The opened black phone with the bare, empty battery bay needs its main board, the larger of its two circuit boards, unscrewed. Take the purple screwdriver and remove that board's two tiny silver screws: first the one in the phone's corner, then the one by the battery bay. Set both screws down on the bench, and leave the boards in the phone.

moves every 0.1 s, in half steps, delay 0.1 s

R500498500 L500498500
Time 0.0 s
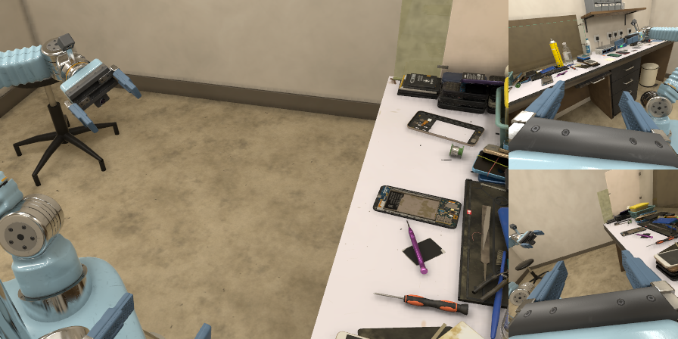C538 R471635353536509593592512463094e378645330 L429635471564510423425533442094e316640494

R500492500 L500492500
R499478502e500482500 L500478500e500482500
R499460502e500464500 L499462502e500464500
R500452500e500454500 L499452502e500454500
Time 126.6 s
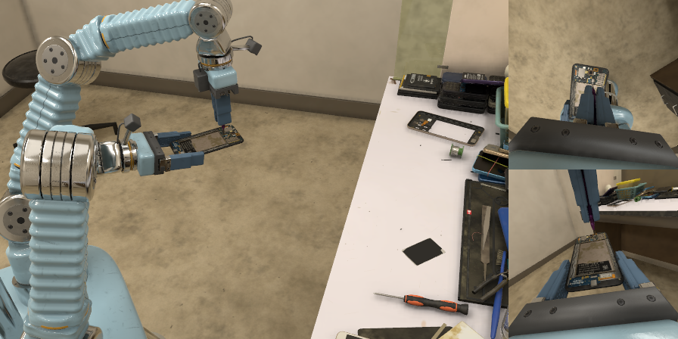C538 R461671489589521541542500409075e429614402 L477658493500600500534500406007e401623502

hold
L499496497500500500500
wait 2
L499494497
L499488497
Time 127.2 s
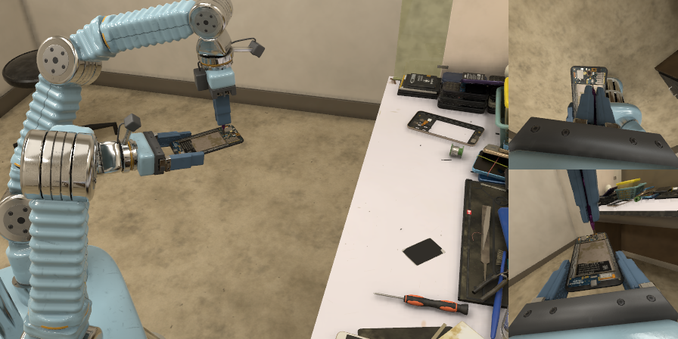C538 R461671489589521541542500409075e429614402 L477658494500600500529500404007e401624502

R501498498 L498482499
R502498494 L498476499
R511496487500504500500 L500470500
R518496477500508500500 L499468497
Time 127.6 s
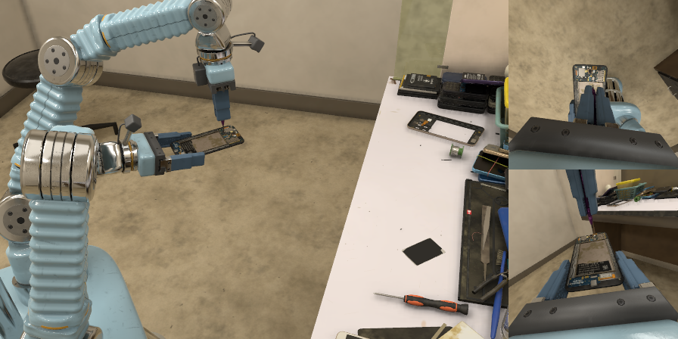C538 R462671488589521541542500409075e429614401 L477655494500600500529500404007e402624501

R530496466500512500500 L499470497
R539496454501516498500 L499474497
R551496441500520500500 L500480500
R558498433500524500500 L501484498
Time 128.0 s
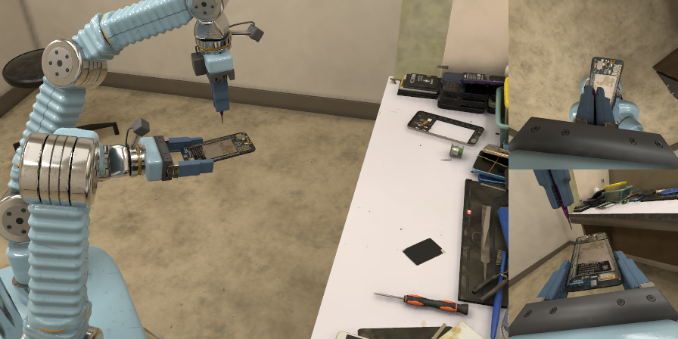C538 R469671481592520532533500406075e430613399 L477650493500600500529500404007e404624500

R563498426500526500500 L499490497
R563496424500526500500
R565496427500526500500
R565496427500526500500
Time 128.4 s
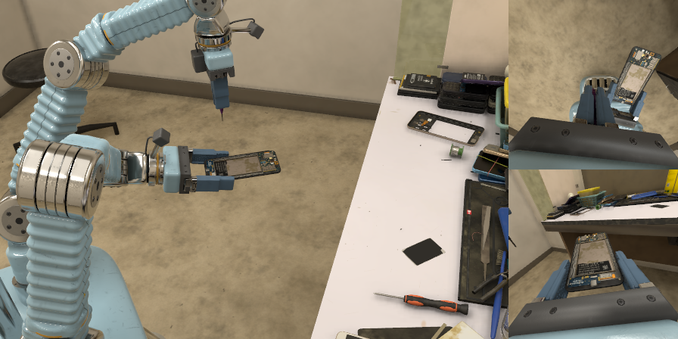C538 R482671466596521516516500401075e433613393 L477648493500600500529500404007e405625499

R565496425500526500500
R564496422500526500500
R563496424501526498500
R563496426501526498500
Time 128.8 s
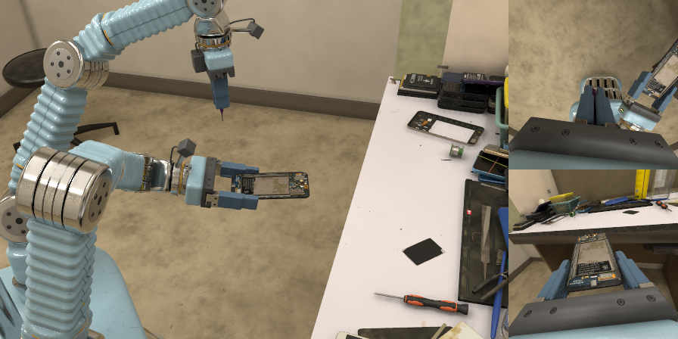C538 R496671451598522498498500400075e435613387 L477648493500600500529500404007e405625499

R563498426500526500500
R562498428500526500500
R561498432500522500500
R560498440500518500500
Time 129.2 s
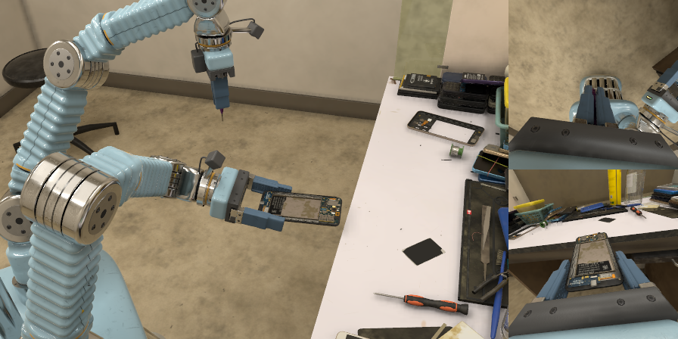C538 R510672436596522480479500402075e438614384 L477648493500600500529500404007e405624499

R558498448500514500500
R554500459501512498500
R548502470
R539506479500504500500
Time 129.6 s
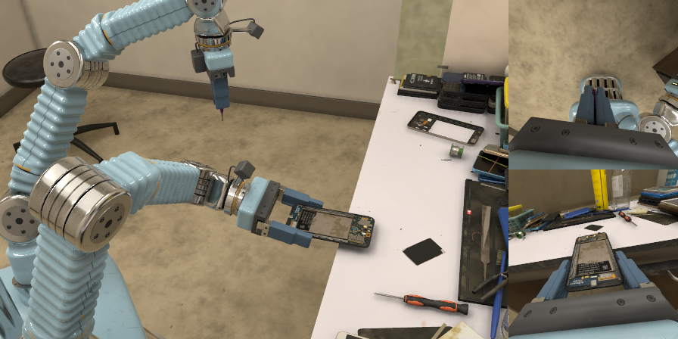C538 R522672427593522471470500405075e441615382 L477648493500600500529500404007e405624499

R528506486
R520506492
R512506496
R507504498
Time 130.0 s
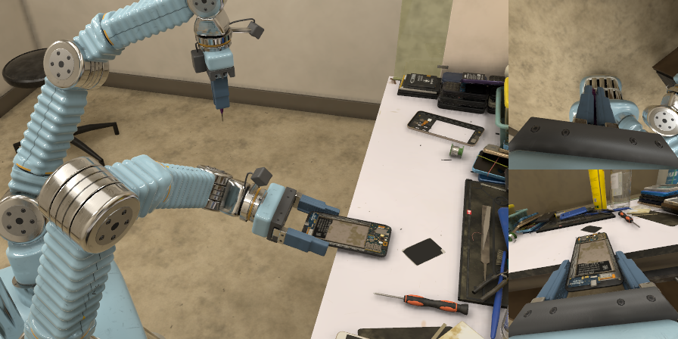C538 R528674424593522469469500405075e444616383 L477648493500600500529500404007e405624499

R503504499
R501502498
R498500499
R498500499
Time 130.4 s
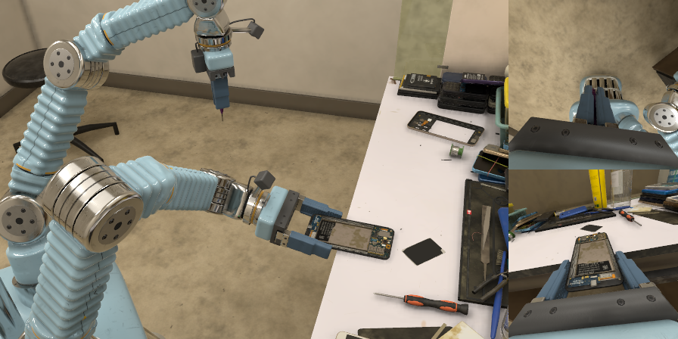C538 R529675424593522470469500405075e445616383 L477648493500600500529500404007e405624499

hold
hold
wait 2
R498498499502500501519
hold
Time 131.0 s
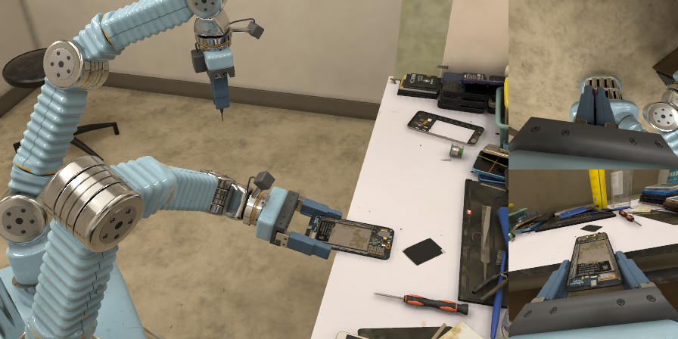C538 R529676424593521470469500405075e445616384 L477648493500600500529500404007e405624499

R496494501
R491488503
R484480505
R481472506501500504500
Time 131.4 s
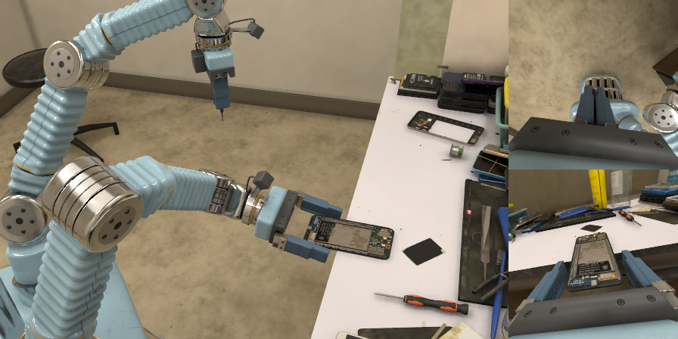C538 R528675424593521470469500405094e444616383 L477648493500600500529500404007e405625499

R480466508501500509460
R484462509506500515460
R492458512508500522460
R504458512511500531460
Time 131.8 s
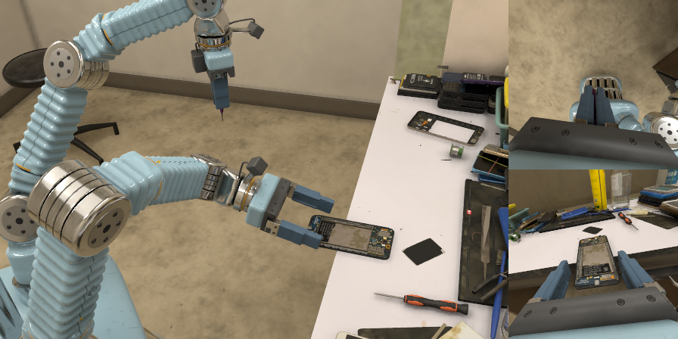C538 R525669426591527470469500405074e441615380 L477648493500600500529500404007e405624499

R515460511513500538470
R522462509515500543500
R524462510516500546500
R527468509516498546500
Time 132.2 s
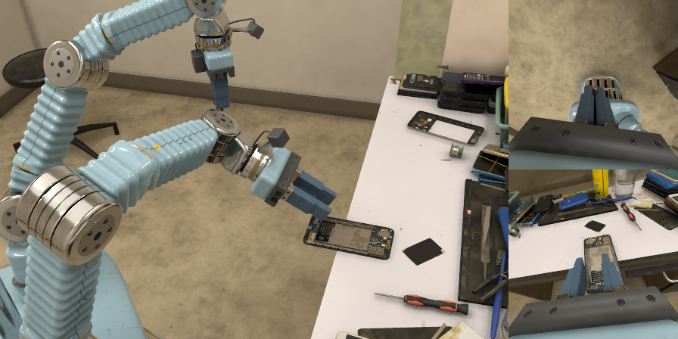C538 R527661428581552473469500405030e440614376 L477648493500600500529500404007e405624499

R527474507517498544500
R531484502517498544500
R535492497516500546500
R541504491514500540500
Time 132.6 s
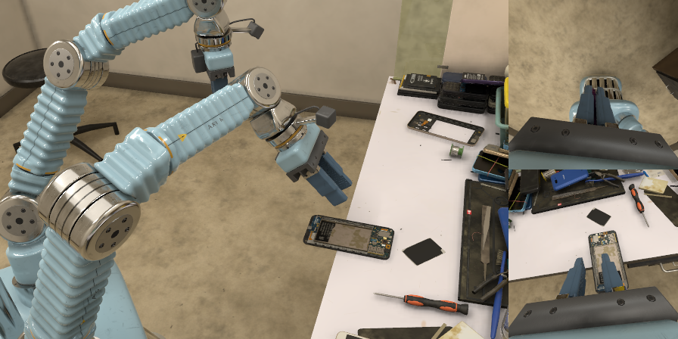C538 R533657430559578481469500405030e446616381 L477648493500600500529500404007e405624499

R547514484513498536500
R553520480510498527500
R556524479506500519500
R554528482503500509500
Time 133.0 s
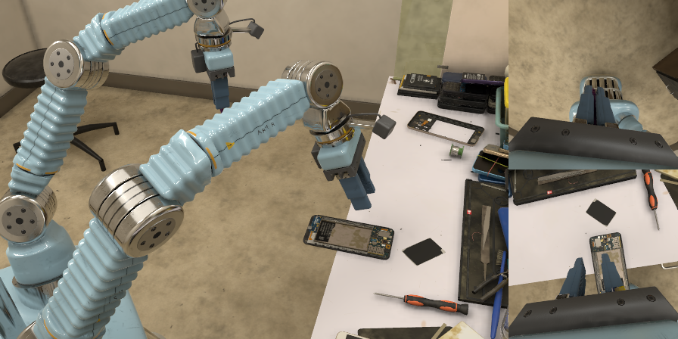C538 R543659427537592489470500405030e459624388 L477648493500600500529500404007e405624499

R550530483
R536526487500500500500
R525520489
R515514494
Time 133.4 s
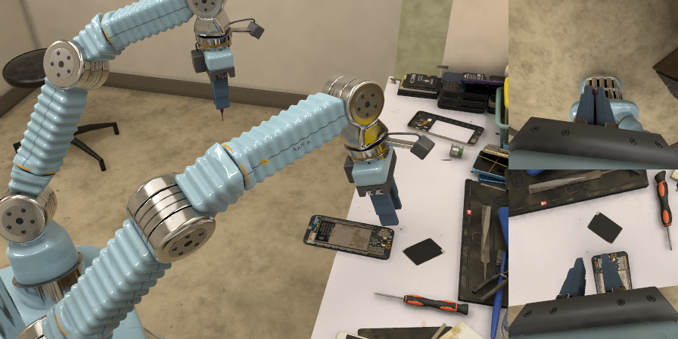C538 R553666424532594490470500405030e467631391 L477648493500600500529500404007e405624499

R509508497
R503502499
hold
R498496499
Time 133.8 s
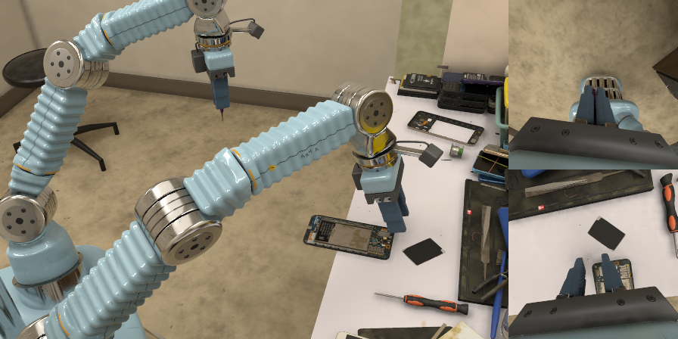C538 R556669423532594490470500405030e469632391 L477648493500600500529500404007e405624499

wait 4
R497496501
hold
hold
hold
R496498501500500500479
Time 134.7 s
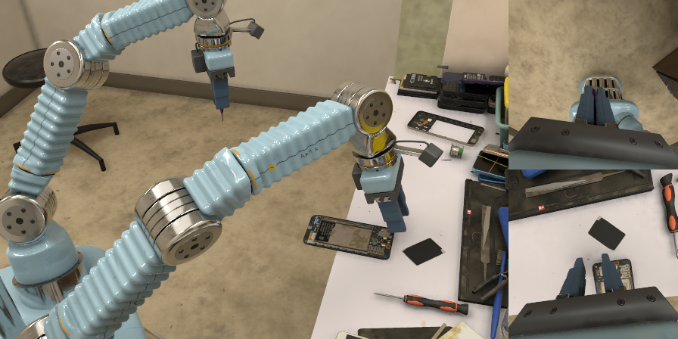C538 R556668423532594490470500405030e469632391 L477648493500600500529500404007e405624499

R496500499
R499502497501502498500
R499504497
R497506497
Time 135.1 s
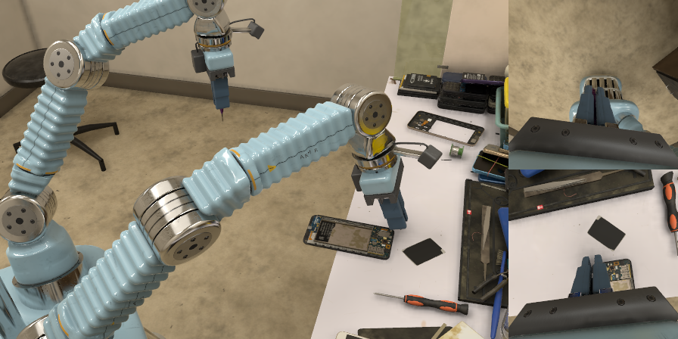C538 R556669423532594490469500405008e469632391 L477648493500600500529500404007e405624499

R499506497
R499504497
R498504499
hold
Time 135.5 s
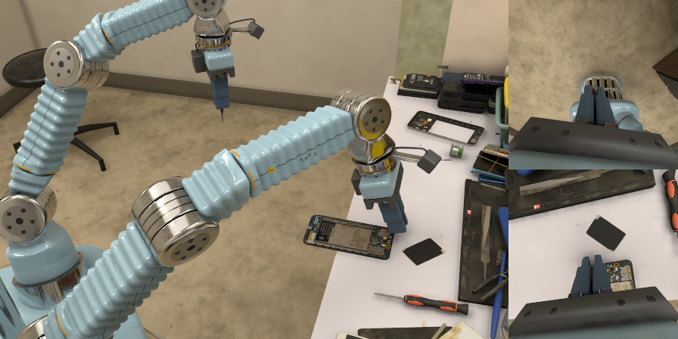C538 R556671423533594490469501405008e468631390 L477648493500600500529500404007e405624499

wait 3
R497498501
hold
R500500500
hold
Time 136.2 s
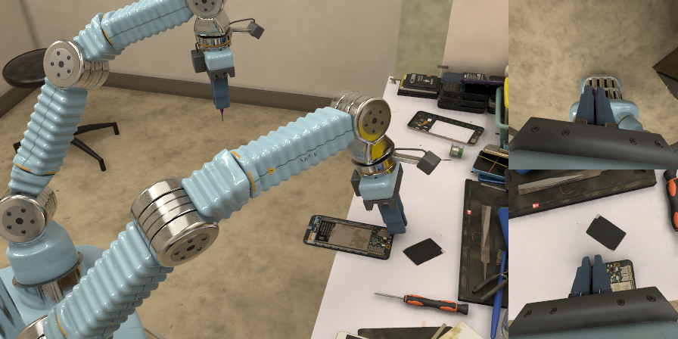C538 R556672423533594490469501405008e468631390 L477648493500600500529500404007e405624499

R498500499
hold
R498500499
hold
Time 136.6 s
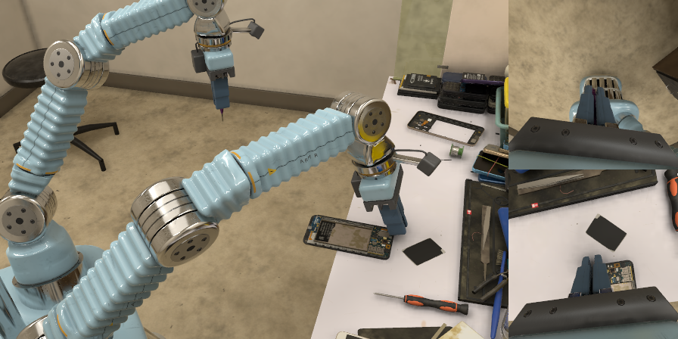C538 R556672423533594490469501405008e468631390 L477648493500600500529500404007e405624499

R498500499
R497500501
hold
R498500499
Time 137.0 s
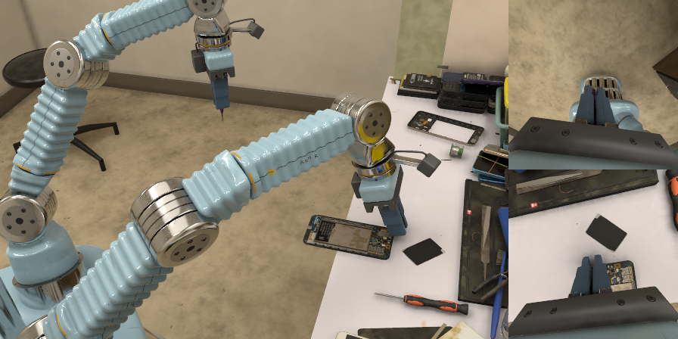C538 R556673423533594490469501405008e468631390 L477648493500600500529500404007e405624499

R498502499
R498496499
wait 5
R498498499500500500503
R498498499500500500503
R498498499500500500495
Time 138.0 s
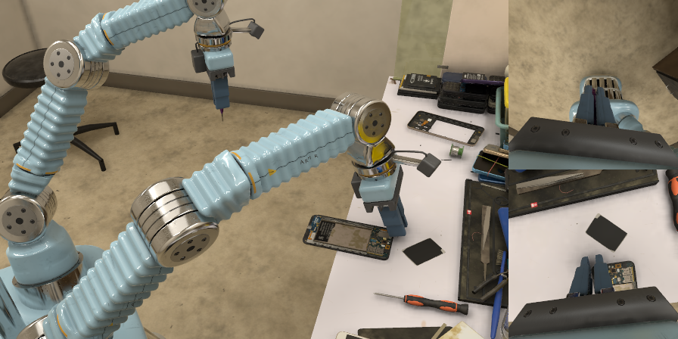C538 R556673423533594490469501405011e468631390 L477648493500600500529500404007e405624499

hold
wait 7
R498496499
R498494499
R497492501
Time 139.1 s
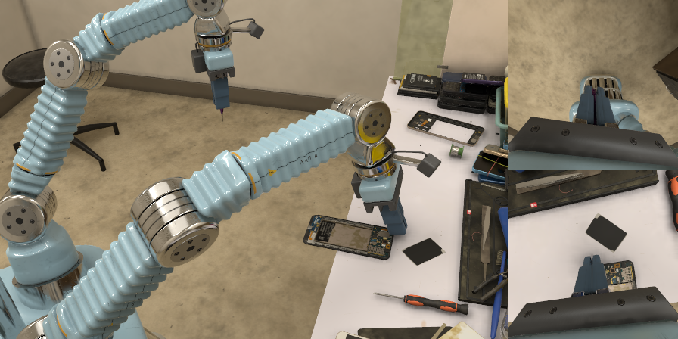C538 R556673423532594490469501405002e468631390 L477648493500600500529500404007e405624499

R497486501
R498484499
R498484499
R498488499
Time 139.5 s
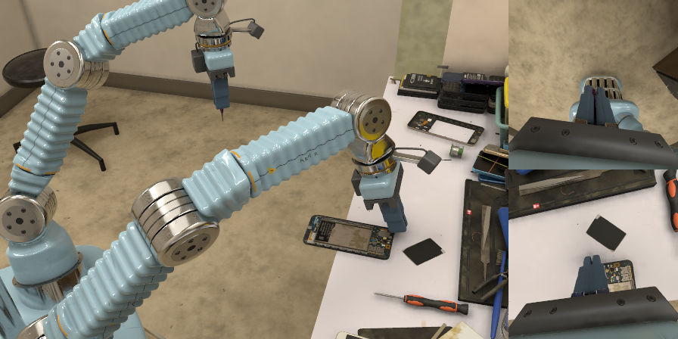C538 R556671423533594490469501405002e468631390 L477648493500600500529500404007e405624499

hold
hold
hold
R493496496
R489496490
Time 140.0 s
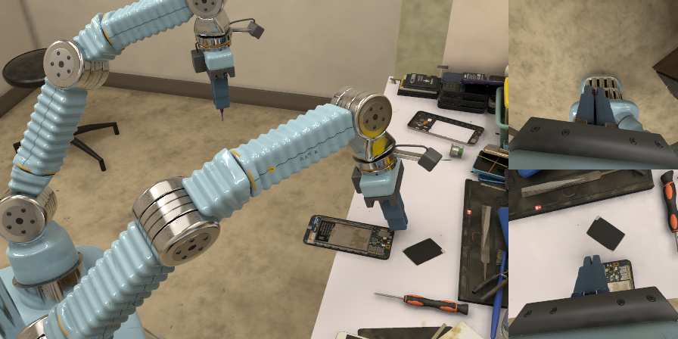C538 R556670423532594490469501405002e468631390 L477648493500600500529500404007e405624499

R479496480
R472498472
R465496461
R460496455498500499500
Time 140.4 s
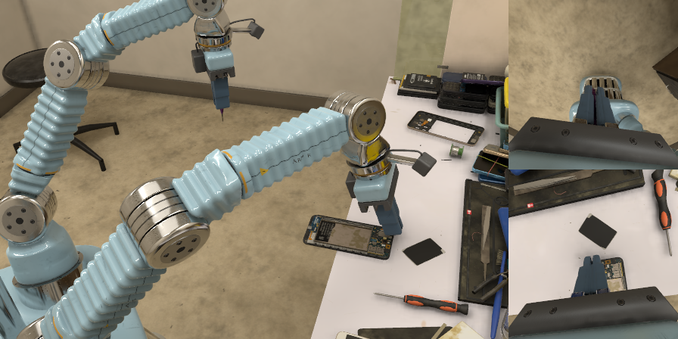C538 R553670419533594490469501405002e464628386 L477648493500600500529500404007e405624499

R455496451
R454496453
R458498456
R464502463
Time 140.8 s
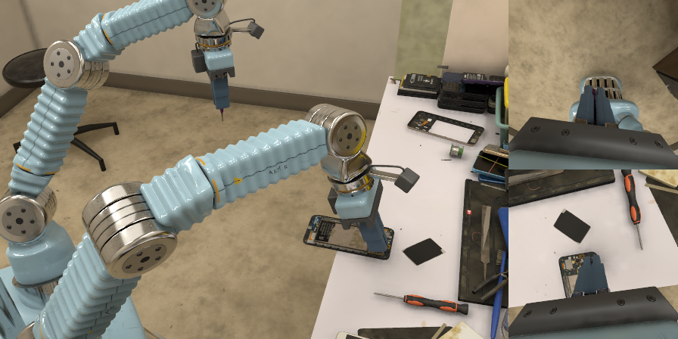C538 R544670409533594489469500405002e455621376 L477648493500600500529500404007e405624499

R472506472
R481508481
R489510490
R495508496
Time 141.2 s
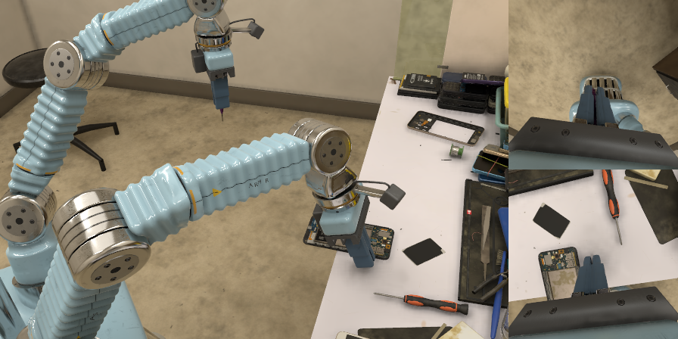C538 R539671403533594489469500405002e449619370 L477648493500600500529500404007e405624499

hold
R497500501
hold
hold
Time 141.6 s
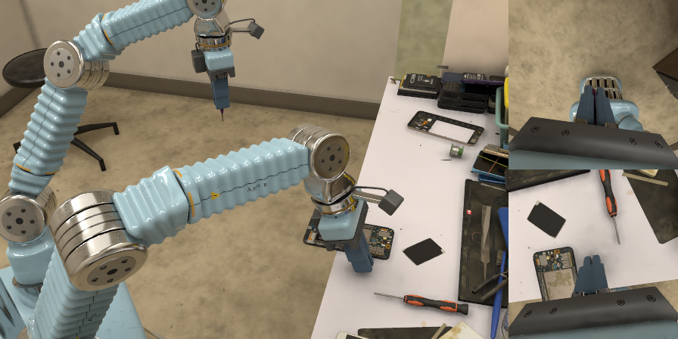C538 R539673403533594489469500405002e449619370 L477648493500600500529500404007e405624499

hold
R500496500500500500507
hold
hold
hold
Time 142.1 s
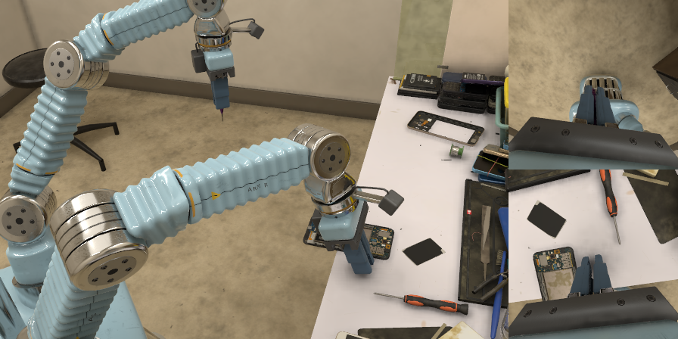C538 R539673403533594489469500405009e449619370 L477648493500600500529500404007e405624499

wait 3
R497494501
R497486501
R499478504
R506474513497500501521
R516476528496500501500
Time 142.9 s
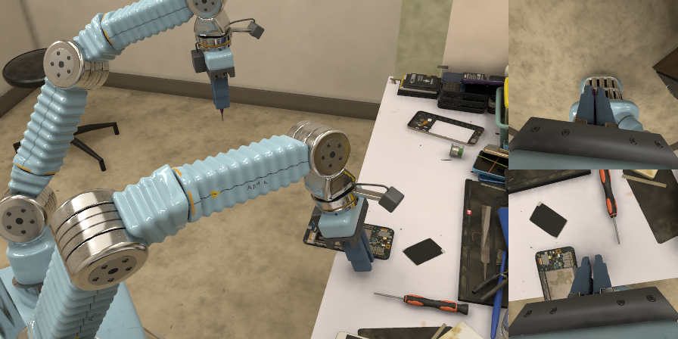C538 R539671403533594489469500405009e449619370 L477648493500600500529500404007e405624499

R525482544493500502500
R530490554493500502500
R530496550493500502500
R520498534
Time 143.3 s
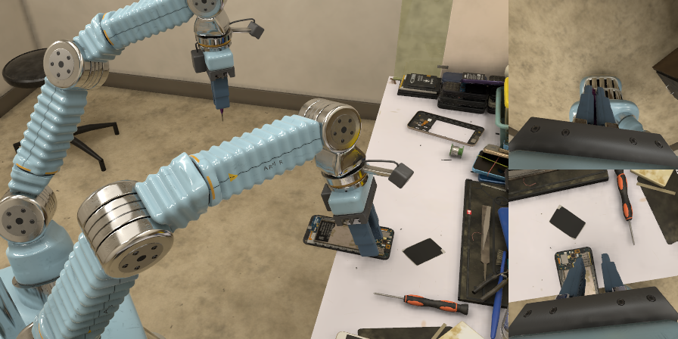C538 R543668411531594485469496405030e457622378 L477648493500600500529500404007e405624499

R510498520
R502498507500500500500
hold
hold
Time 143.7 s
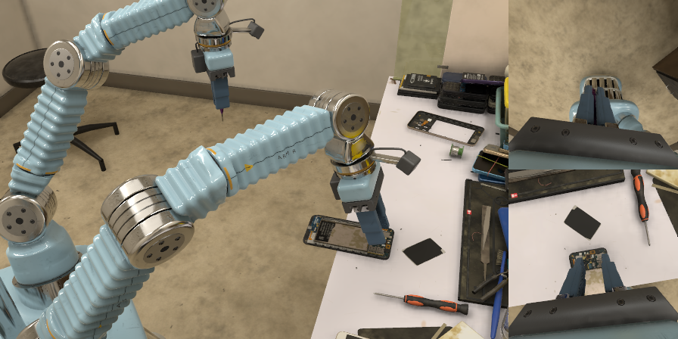C538 R546668416531594484469494405030e461625384 L477648493500600500529500404007e405624499

R498498499500498500478
R498500499
R498504499
R498506499
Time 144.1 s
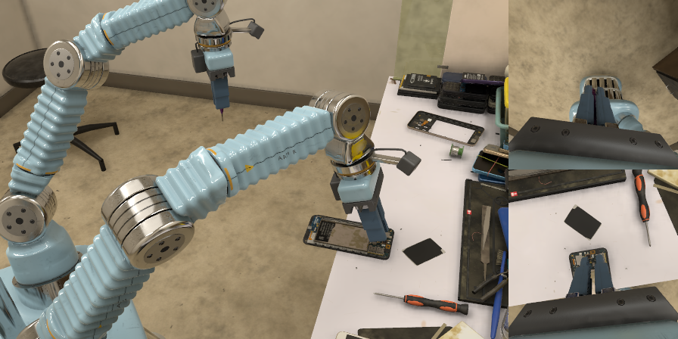C538 R546669416531594484470494405006e461625384 L477648493500600500529500404007e405624499

R498508499
R498508499498500499500
R498506499
R498502499
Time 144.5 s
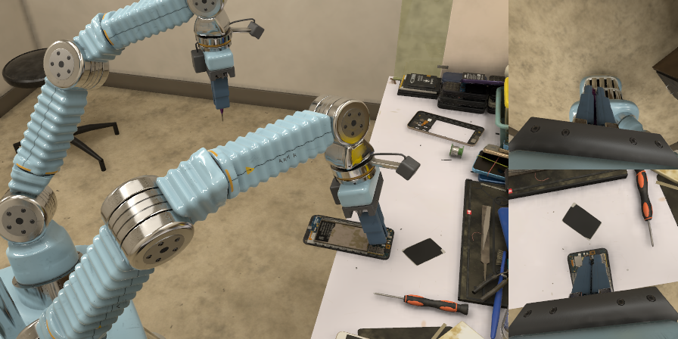C538 R546671416531594483470493405006e461625383 L477648493500600500529500404007e405624499

hold
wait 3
R497498501
R497500501
hold
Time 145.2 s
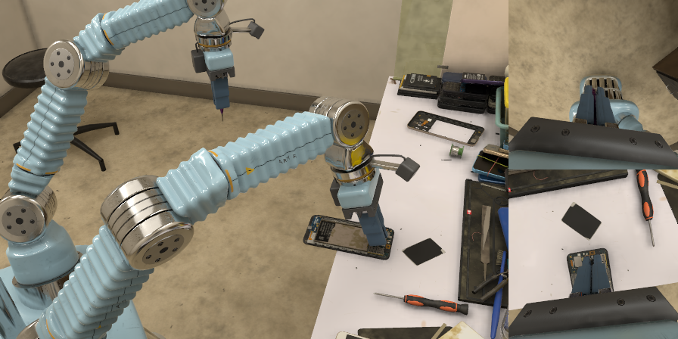C538 R546672416531594483470493405006e461625383 L477648493500600500529500404007e405624499

R498500499
hold
R498500499
hold
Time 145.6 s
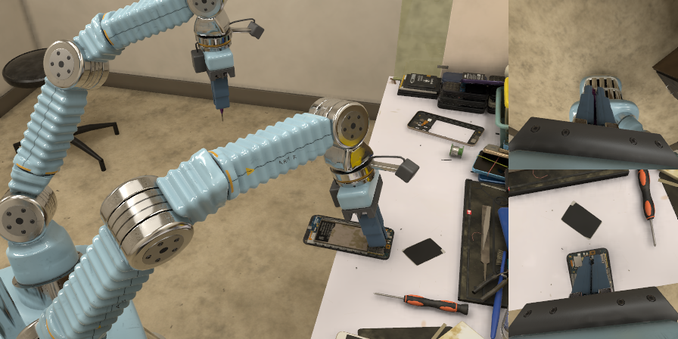C538 R546672416531594483470493405006e461625383 L477648493500600500529500404007e405624499

R498500499
hold
R498496499
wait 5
R497498501500500500503
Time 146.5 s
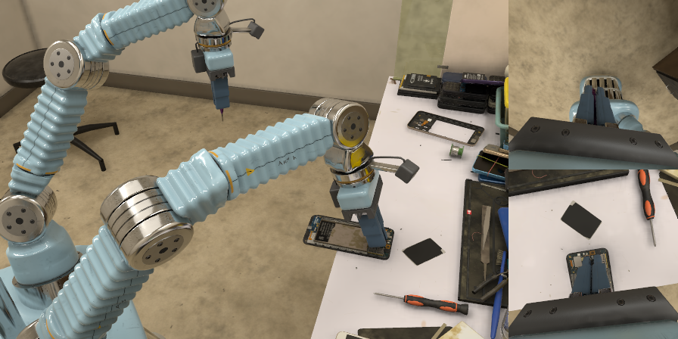C538 R546672416531594483470493405006e461625383 L477648493500600500529500404007e405624499

R497498501500500500503
hold
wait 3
R498498499500500500503
R498498499500500500503
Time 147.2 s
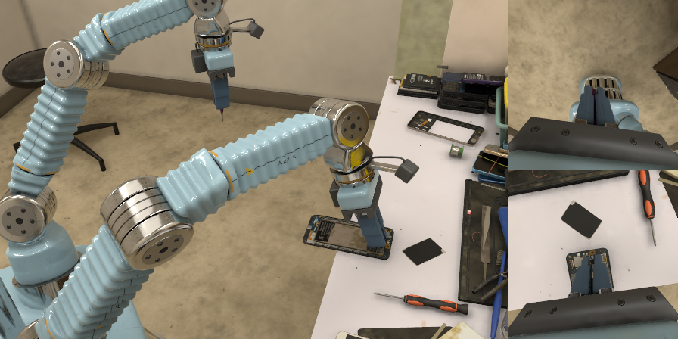C538 R546672416531594483470493405008e461625383 L477648493500600500529500404007e405624499

R498498499500500500495
hold
hold
R500498500501500498497
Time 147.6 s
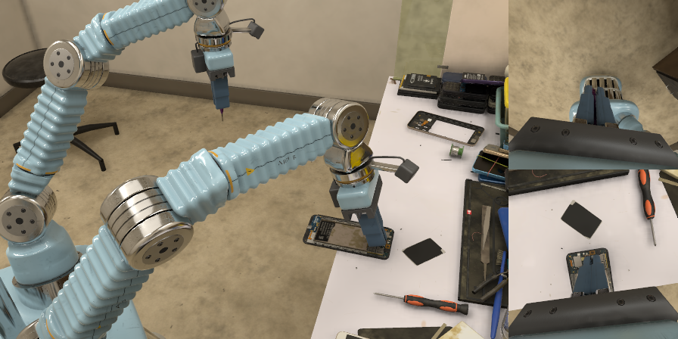C538 R546672416531594483470493405003e461625383 L477648493500600500529500404007e405624499

hold
R498496499500500500504
hold
hold
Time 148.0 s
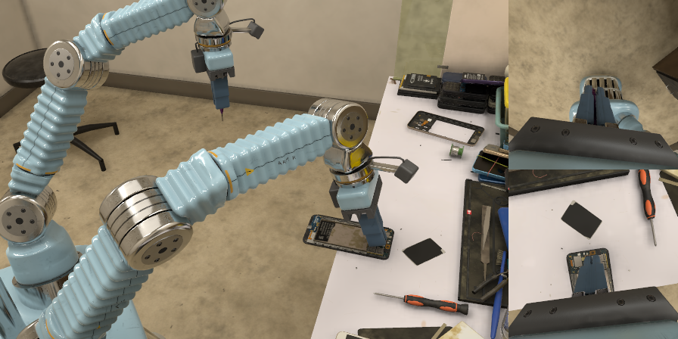C538 R546672416531594483470493405002e460625383 L477648493500600500529500404007e405624499

hold
hold
hold
hold
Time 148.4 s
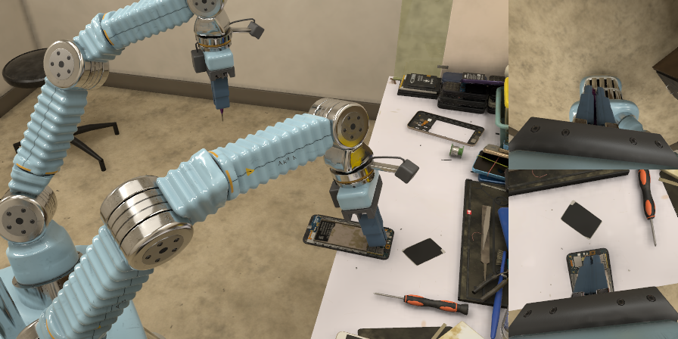C538 R546672416531594483470493405003e461625383 L477648493500600500529500404007e405624499

R498494499
R498490499
R498486499
R498486499
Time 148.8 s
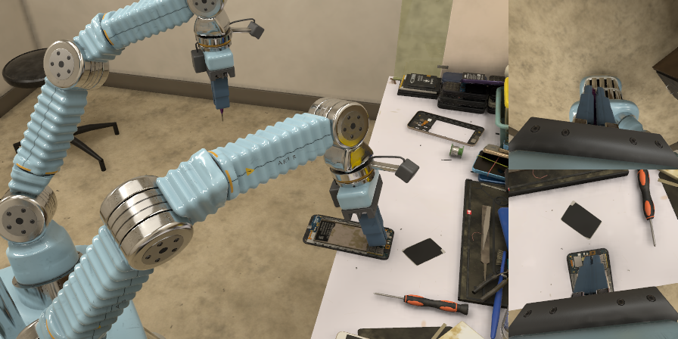C538 R546672416531594483470493405003e461625383 L477648493500600500529500404007e405624499

R497486501
R499488502
hold
R498496499
